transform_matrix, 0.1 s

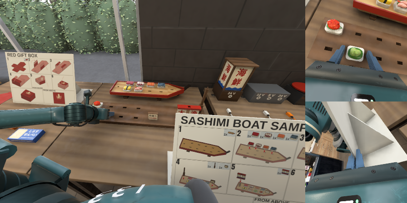R 337 -363 907, -46 77 -44, 83 21 -51, 3. L 414 400 798, 68 18 -71, 25 -97 0, 66. Base. Head 20 40. Camera 110 29 1218, 73 26 -64, 34 -94 0
right matrix: 0.301 0.833 -0.465 0.337 0.603 0.211 0.769 -0.363 0.739 -0.512 -0.439 0.907; gripper: 0.003
left matrix: 0.690 0.252 0.679 0.414 0.179 -0.968 0.178 0.400 0.702 -0.001 -0.712 0.798; gripper: 0.066
base: 0.000 0.000 0.000
head: 0.346 0.691

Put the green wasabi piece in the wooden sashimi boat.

right matrix: 0.303 0.831 -0.467 0.337 0.598 0.216 0.772 -0.363 0.742 -0.514 -0.432 0.907; gripper: 0.000
left matrix: 0.690 0.253 0.678 0.413 0.180 -0.967 0.178 0.400 0.701 -0.001 -0.713 0.797; gripper: 0.040
head: 0.345 0.690
